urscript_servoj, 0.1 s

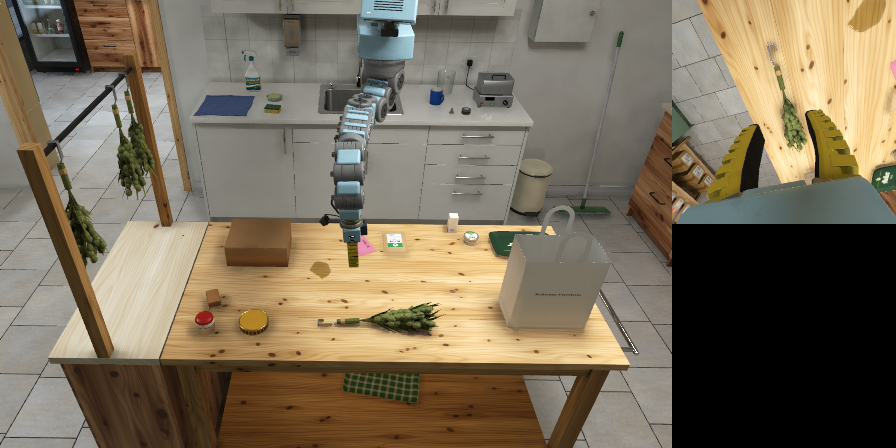R joints 29 33 -12 -1 8 -32 85, 815 -120 1192, 0 8 -100, -100 -1 0, 57. Torso joints 436. Base. Camera 2065 -172 2207, -82 0 -58, -1 100 1
servoj([0.5004, 0.5787, -0.2025, -0.0123, 0.1468, -0.5606, 1.4788])
rq_move(98)
set_torso([0.436])
set_base([0.000, 0.000, 0.0000])

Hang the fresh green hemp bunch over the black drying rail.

servoj([0.4994, 0.5826, -0.2016, -0.0131, 0.1510, -0.5635, 1.4790])
rq_move(100)
set_torso([0.409])
